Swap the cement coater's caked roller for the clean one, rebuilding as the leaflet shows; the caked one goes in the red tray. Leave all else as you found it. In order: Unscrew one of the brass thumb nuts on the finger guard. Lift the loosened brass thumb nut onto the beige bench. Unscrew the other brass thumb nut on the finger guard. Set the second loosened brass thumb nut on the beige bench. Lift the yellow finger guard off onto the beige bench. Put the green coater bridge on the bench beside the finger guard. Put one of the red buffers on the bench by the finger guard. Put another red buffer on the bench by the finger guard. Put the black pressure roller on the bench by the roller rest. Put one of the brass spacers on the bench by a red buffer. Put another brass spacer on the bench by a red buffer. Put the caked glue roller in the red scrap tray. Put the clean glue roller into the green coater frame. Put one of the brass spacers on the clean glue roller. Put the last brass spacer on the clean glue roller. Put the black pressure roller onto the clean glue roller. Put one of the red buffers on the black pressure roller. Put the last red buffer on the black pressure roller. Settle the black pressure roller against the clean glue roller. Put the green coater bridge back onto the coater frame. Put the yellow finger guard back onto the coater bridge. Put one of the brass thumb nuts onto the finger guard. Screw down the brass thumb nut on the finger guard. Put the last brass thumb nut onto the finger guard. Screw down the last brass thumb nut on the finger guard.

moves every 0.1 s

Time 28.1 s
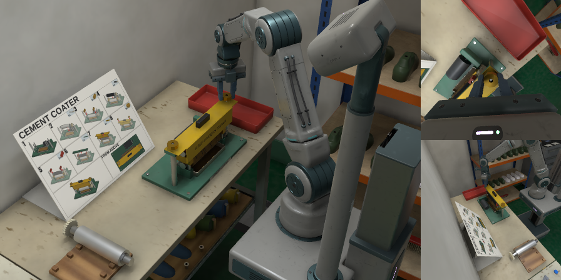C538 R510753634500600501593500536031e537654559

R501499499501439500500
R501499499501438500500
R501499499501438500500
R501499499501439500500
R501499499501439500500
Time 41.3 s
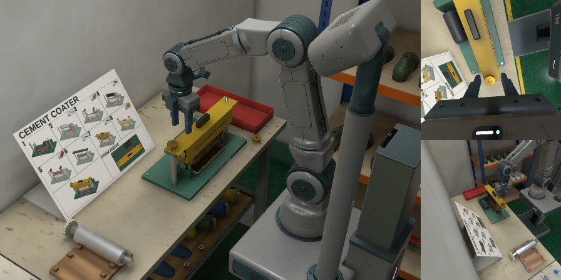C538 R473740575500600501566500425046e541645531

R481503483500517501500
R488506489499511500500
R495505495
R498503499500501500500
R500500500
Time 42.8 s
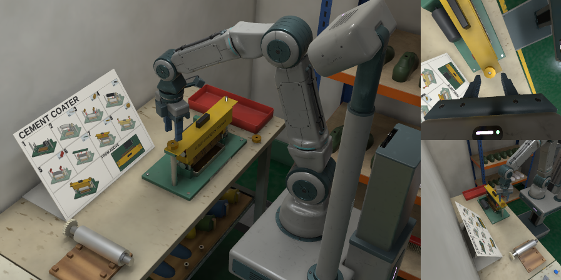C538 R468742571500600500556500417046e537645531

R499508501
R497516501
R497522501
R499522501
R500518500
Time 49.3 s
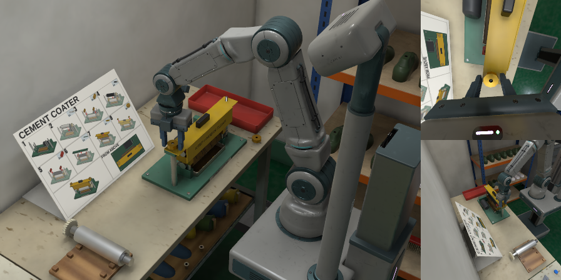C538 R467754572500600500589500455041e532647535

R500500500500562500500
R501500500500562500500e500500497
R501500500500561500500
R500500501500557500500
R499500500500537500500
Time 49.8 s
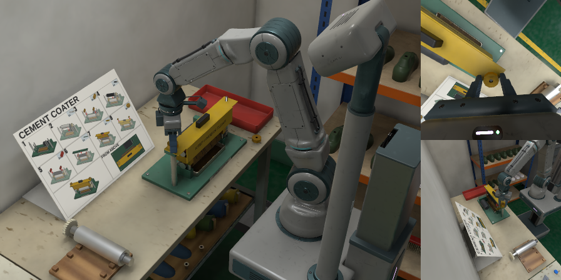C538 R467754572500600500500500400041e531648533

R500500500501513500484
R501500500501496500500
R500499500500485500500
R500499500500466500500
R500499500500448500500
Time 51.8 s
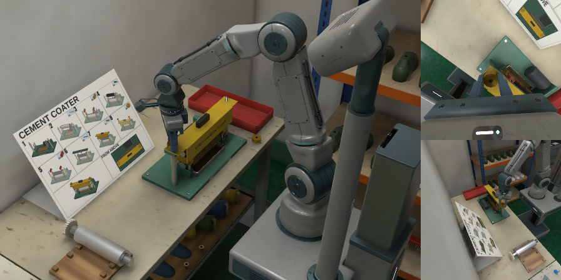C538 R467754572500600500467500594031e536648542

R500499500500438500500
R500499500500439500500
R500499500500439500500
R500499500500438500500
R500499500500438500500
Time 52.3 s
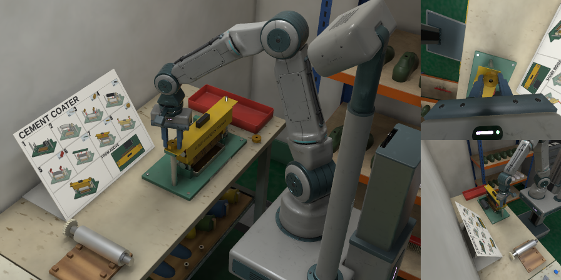C538 R467754572500600500403500523031e538649546

R500499500500438500500
R500499500500442500500
R500499500500463500500
hold
hold
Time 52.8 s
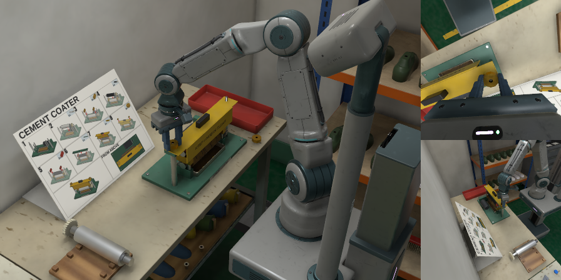C538 R467754572500600500421500438031e540650550

hold
hold
hold
R500498500
hold
hold
R500500500
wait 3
R500499500500506500510
R500498500500515500500
R500498500500534500500
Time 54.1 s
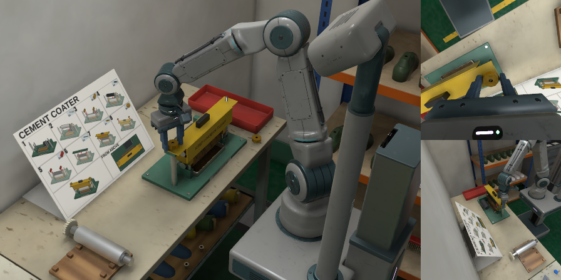C538 R467753572500600500415500447041e540649550

R500500500500551500500
R500500500500559500500
R500500500500561500500
R501500500500562500500
R500500500500562500500
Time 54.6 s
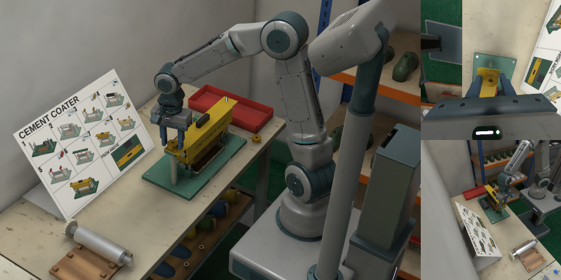C538 R467753572500600500406500535041e538648544

R500500500500561500500
R500500500500561500500
R500500500500562499500
R500500500500562499500
R500500500500562500500
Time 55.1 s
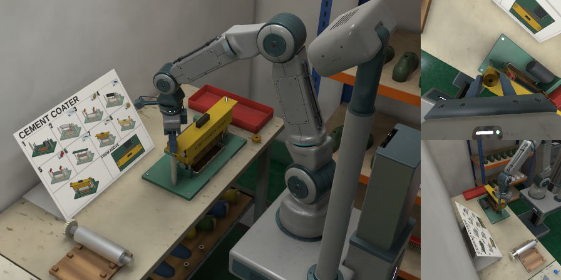C538 R467753572500600500502500600041e535648540

R501500500500561500500
R501499500500561500500
R500500500500562500500
R500500500500562500500
R500500500500561500500
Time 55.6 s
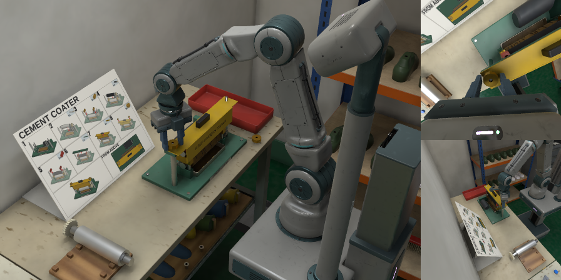C538 R467753572500600500591500541041e534648537

R500500500500561500500
R500500500500562500500
R500500500500562500500
R500500500500561500500
R500500500500561500500
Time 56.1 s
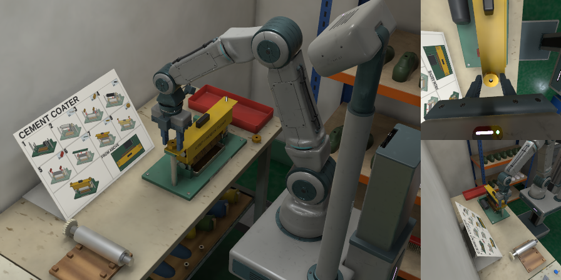C538 R467753572500600500577500436041e532647534

R500500500500562500500
R500500500501562500500
R500500500500558500500
R500500500500537500500
R500500501500513500484
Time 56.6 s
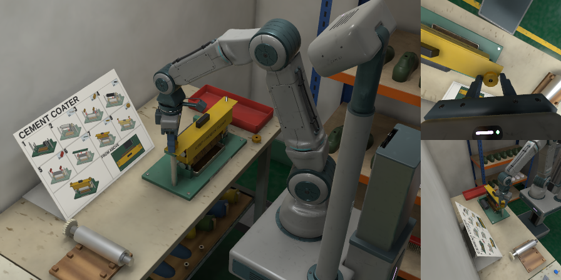C538 R467753572500600500492500400041e531648532

R500500500500496500500
R500499500500485500500
R500499500500466500500
R500499500500448500492
R500499500500440500500
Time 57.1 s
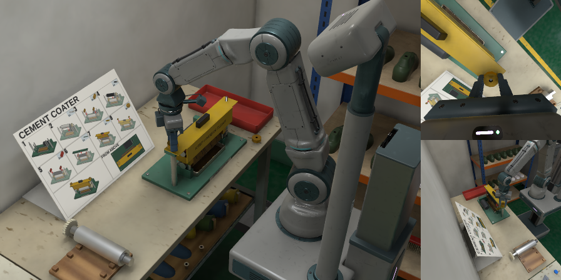C538 R467753572500600500533500406031e531648533

R500499500500439500500
R500499500500438500500e505500508
R500499500500438500500
R500499500500438500500
R500499500500438500500
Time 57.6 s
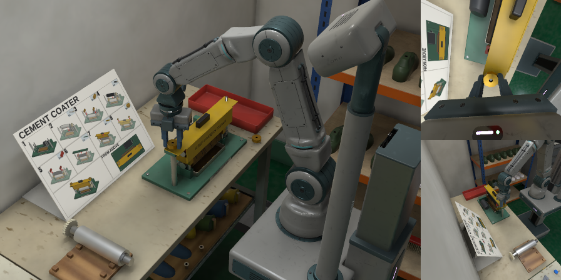C538 R467753572500600500599500489031e533648536

R500499500500438500500
R500499500500439500500
R500499500500439500500
R500499500500438500500
R500499500500438500500
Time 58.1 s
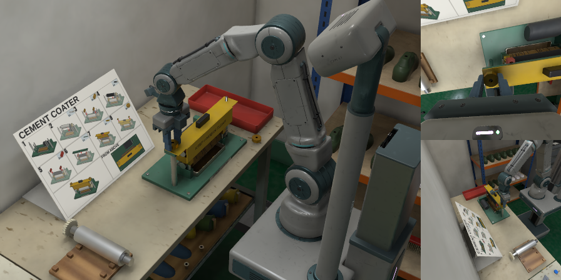C538 R467753572500600500553500585031e535648539

R500499500500438500500
R500499500500438500500
R500499500500439500500
R500499500500439500500
R500499500500438500500
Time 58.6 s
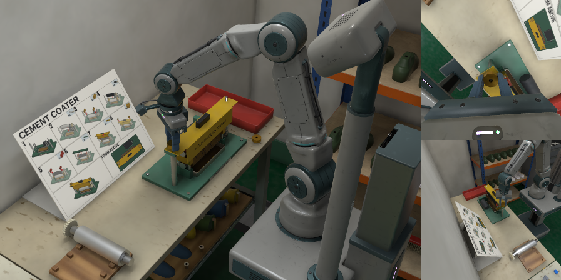C538 R467753572500600500447500585031e536648542

R500499500500438500500e505501511
R500499500500438500500
R500499500500438500500
R500499500500439500500
R500499500500439500500
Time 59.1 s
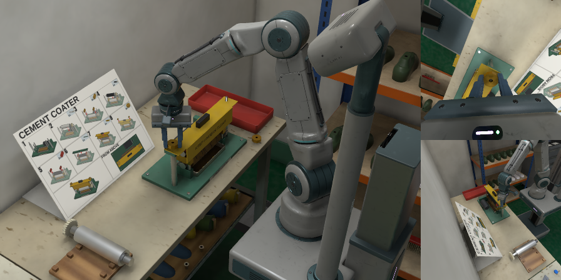C538 R467753572500600500400500500031e539649547

R500499500500442500500
R500499500500463500500
R500499500500486500500
hold
hold
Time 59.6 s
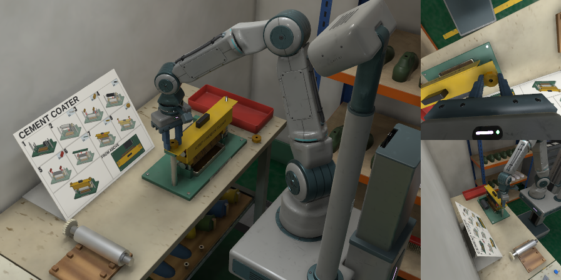C538 R467753572500600500421500438031e540649550

R500499500500506500510
R500499500500516500500
R500499500500534500500
R500500500500551500500
R500500500500560500500
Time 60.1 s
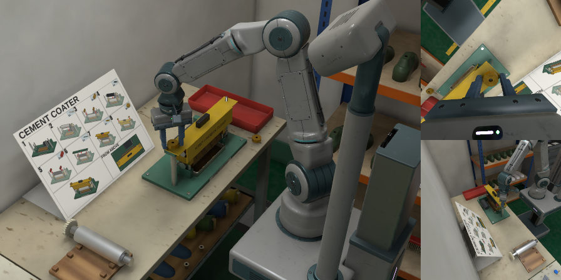C538 R467753572499600500405499469041e539649547

R501500500500561500500
R501500500500561500500
R500500500500562499500
R500500500500562499500
R500500500500562500500
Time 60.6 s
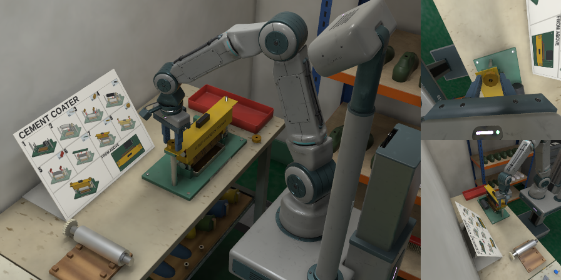C538 R467753572500600500431500572041e537648542

R500500500500561500500
R500500500500561500500
R500500500500562500500
R501499500500562500500
R500499500500561500500
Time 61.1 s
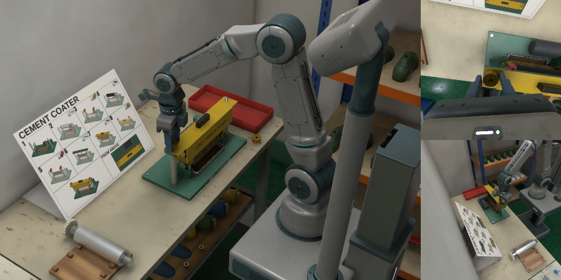C538 R467753572500600500535500594041e535647539

R500500500500561500500
R500500500500562500500
R500500500500562500500
R500500500500561500500
R500500500500561500500
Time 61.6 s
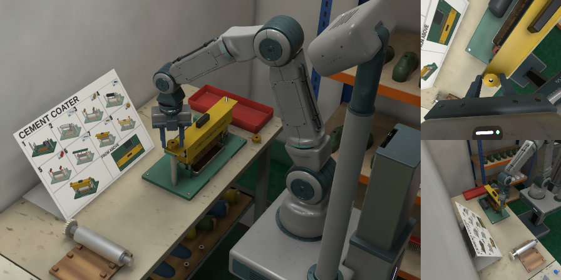C538 R467753572500600500600500509041e533647536

R500500500500562500500
R500500500500562500500
R500500500500562500500
R500500500500561500500
R500500500500561500500
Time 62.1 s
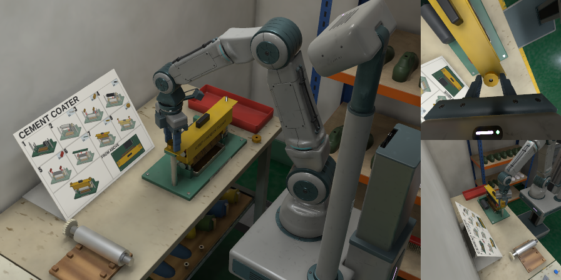C538 R467753572500600500542500409041e532647533

R500500500500558500500
R501500500500537500500
R501500500500513500484
R500500500500496500500
R500500500501485500500
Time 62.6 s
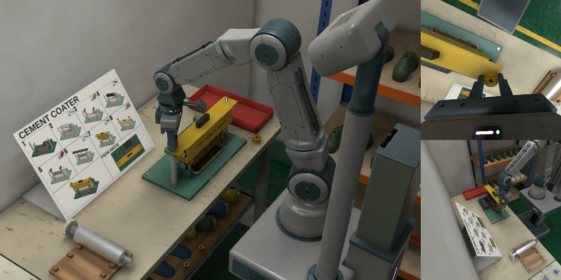C538 R467753572500600500491500400031e531647532

R500500500501466500500
R500500500500449500492
R500500500500440500500e505500508
R500500500500438500500
R500500500500438500500
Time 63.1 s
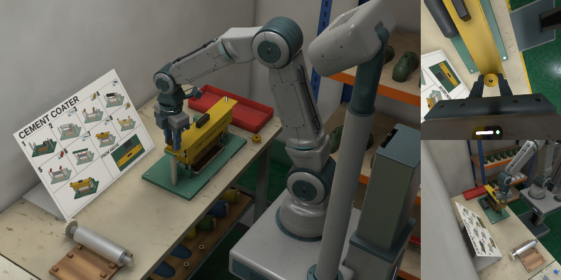C538 R467753572500600500571500429031e533647534

R500499500500438500500
R500499500500438500500
R500499500500439500500
R500499500500439500500
R500499500500438500500
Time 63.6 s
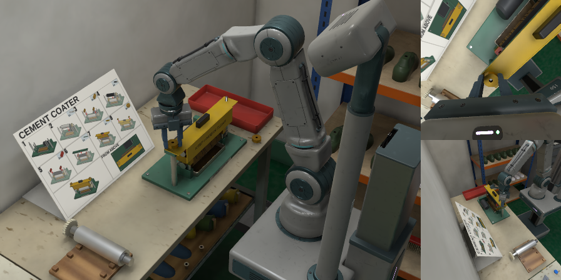C538 R467753572500600500598500522031e534647537

R500499500500438500500
R500499500500439500500
R500499500500439500500
R500499500500438500500
R500499500500438500500
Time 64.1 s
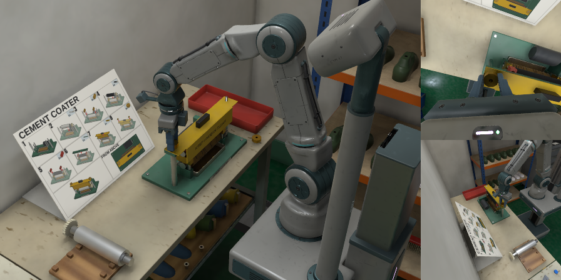C538 R467753572500600500512500599031e535648540

R500499500500438500500
R500499500500438500500
R500499500500438500500
R500499500500439500500e505501510
R500499500500439500500
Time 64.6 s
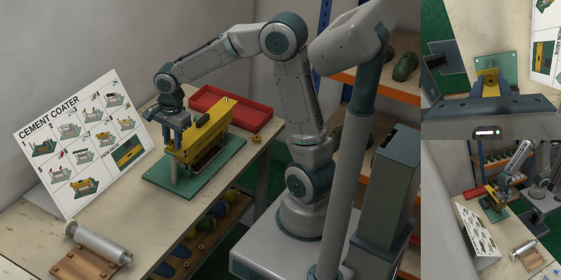C538 R467753572500600500422500562031e537648543

R500499500500438500500
R500499500500438500500
R500499500500438500500
R500499501500443500500
R500499501500463500500
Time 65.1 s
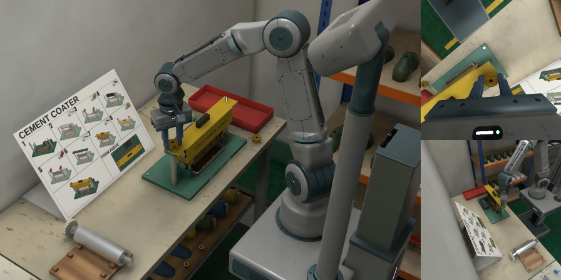C538 R467753571500600500414500449031e540649548

hold
hold
hold
R500499500500506500510
R500499500500516500500
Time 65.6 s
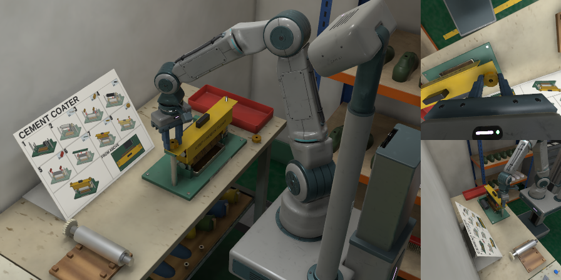C538 R467753572500600500420500440041e540649549

R500500500500534500500
R500500500500551500500
R500500500500560500500
R500500500500562500500
R500500500500562500500
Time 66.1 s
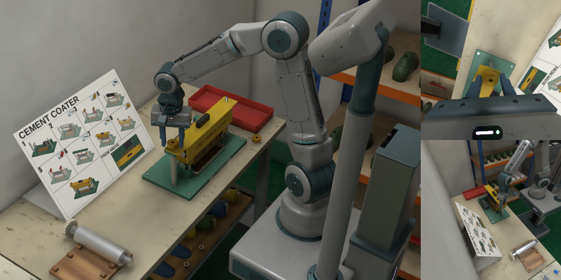C538 R467753572500600500403500524041e538648544

R500500500500562500500
R500500500500561500500
R501500500500561500500
R501500500500562500500
R500500500500562500500
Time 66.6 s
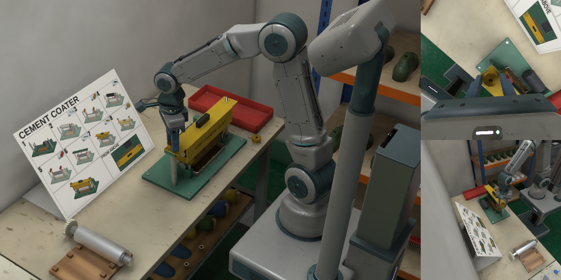C538 R467753572500600500480500598041e536648540

R500500500500561500500
R500500500500561500500
R500500500499562500500
R500500500499562500500
R500500500500562500500
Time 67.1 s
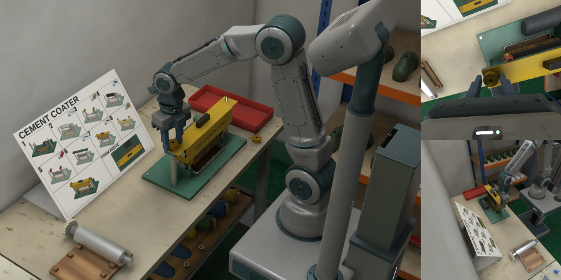C538 R467753572500600500579500561041e534647537

R500499500500561500500
R500500500500561500500
R500500500500562500500
R500500500500562500500
R500500500500561500500
